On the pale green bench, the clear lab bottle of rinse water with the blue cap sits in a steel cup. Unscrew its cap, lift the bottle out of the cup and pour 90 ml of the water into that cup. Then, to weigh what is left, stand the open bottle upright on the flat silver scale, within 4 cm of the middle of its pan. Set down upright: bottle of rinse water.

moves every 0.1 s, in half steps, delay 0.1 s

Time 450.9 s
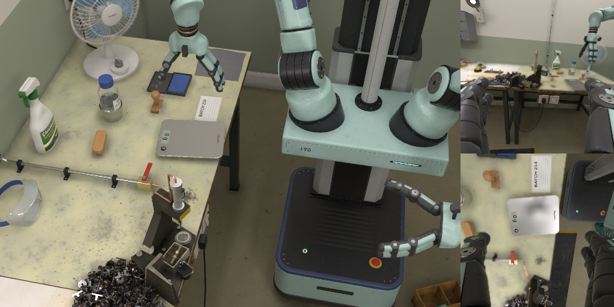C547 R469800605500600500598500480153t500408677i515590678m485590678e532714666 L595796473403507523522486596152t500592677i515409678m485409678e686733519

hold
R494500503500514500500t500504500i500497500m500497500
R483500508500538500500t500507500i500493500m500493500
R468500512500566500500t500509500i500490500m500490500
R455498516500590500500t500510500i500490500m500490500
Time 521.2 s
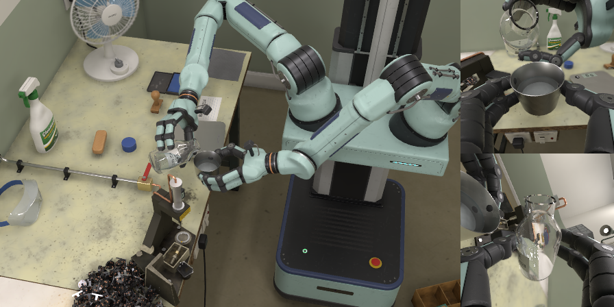C547 R460812542486517402446416493061t500459676i515541677m485543677e492787695 L484831543407531518520501598065t500546676i515456678m485460678e605741534

R502492500502500486500
R500498500
hold
hold
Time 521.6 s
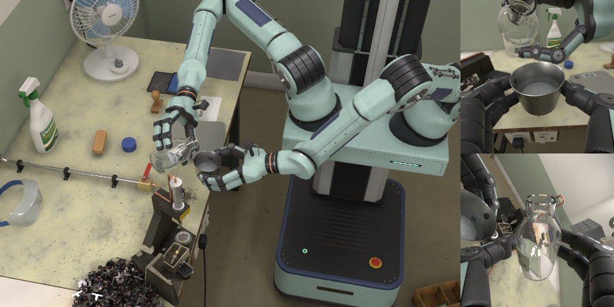C547 R460812542487518403443418492061t500459676i515541677m485543677e492784694 L484831543407531518520501598065t500546676i515456678m485460678e605741534

hold
hold
hold
hold
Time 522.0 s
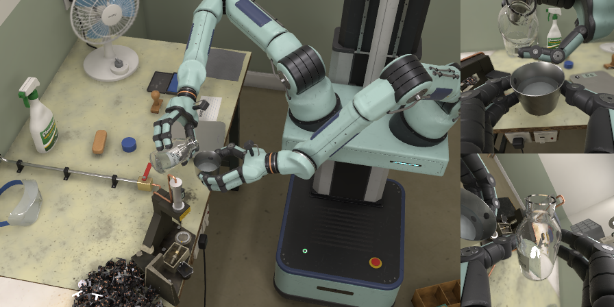C547 R460812542487518403444418492061t500459676i515541677m485543677e492784694 L484831543407531518520501598065t500546676i515456678m485460678e605741534

R500498500
R496496499501500494500
R490494499502500486500
R484492498503500480500
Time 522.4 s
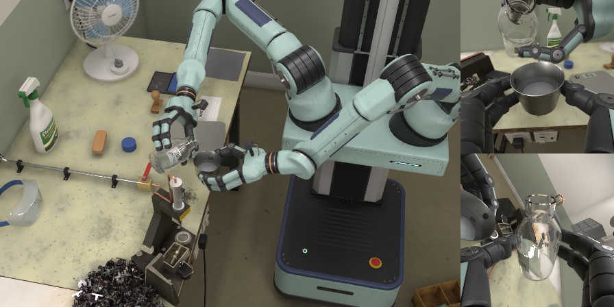C547 R459812542488519403440421492061t500459676i515541677m485543677e492783694 L484831543407531518520501598065t500546676i515456678m485460678e605741534

R480490497503498476500
R476488497506500473500
R474486497506500469500e488466480
R475488503504500466500e494472487
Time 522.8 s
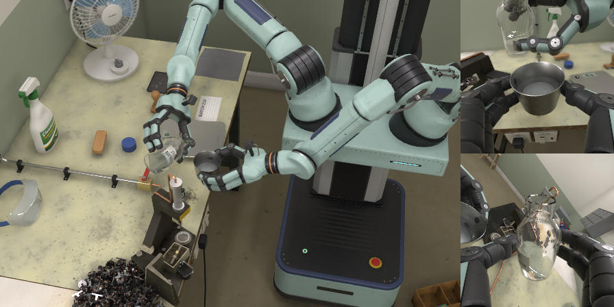C547 R453810541494526404423438488061t500459676i515541677m485543677e490776690 L484831543407531518520501598065t500546676i515456678m485460678e605741534

R478492513503502464500
R489498535503506464500
R504506559502508466500
R517512581502510472500
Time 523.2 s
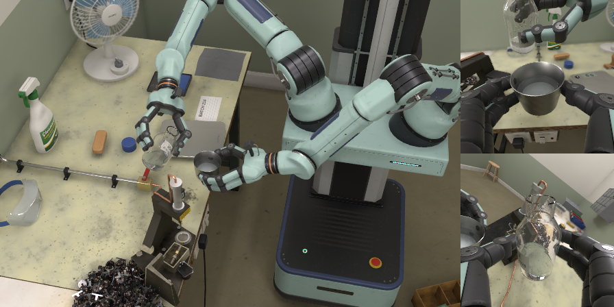C547 R452810548497529404410458490061t500459676i515541677m485543677e494770692 L484831543407531518520501598065t500546676i515456678m485460678e605741534

R526518594501510476500
R532522597499510478500
R534522597499510478500
R534522597501510478500
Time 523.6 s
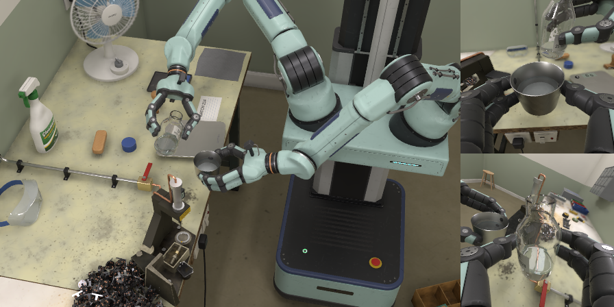C547 R457814569494530405403474498061t500459676i515542677m485543677e513771704 L484831543407531518520501598065t500546676i515456678m485460678e605741534

R533522599501510478500
R534524597501510478500
R532528597501510478500
R530536593501510480500
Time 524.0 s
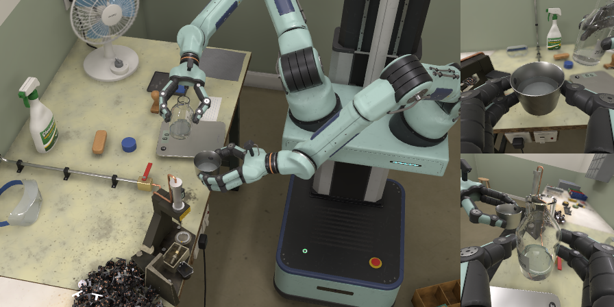C547 R464820590491531406401490507061t500459676i515542677m485543677e535768709 L484831543407531518520501598065t500546676i515456678m485460678e605741534

R527546588500508482500
R521560569500506488500
R514572548501502492500
R506574527
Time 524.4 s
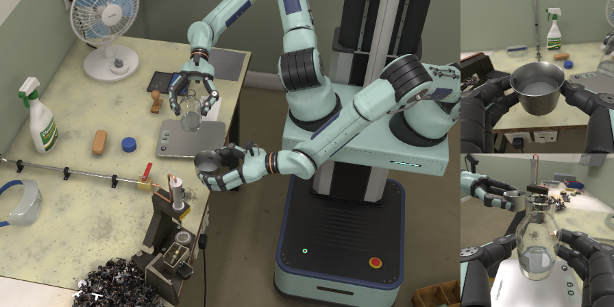C547 R468832605489532406401500512061t500459676i515542677m485543677e545772712 L484830543407531518520501598065t500546676i515456678m485460678e605741534

R502566514e483530506
R501554506e478514501
R502540502e482508500
R502526500e490508501
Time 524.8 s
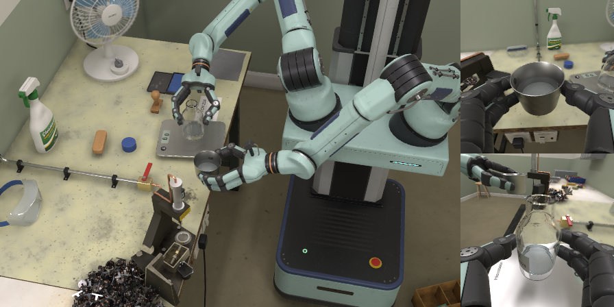C547 R468844607489532406401501511061t500459676i515542677m485543677e541778713 L484831543407531518520501598065t500546676i515456678m485460678e605741534

R502516500e496508501
Re496500499
R500500500
hold
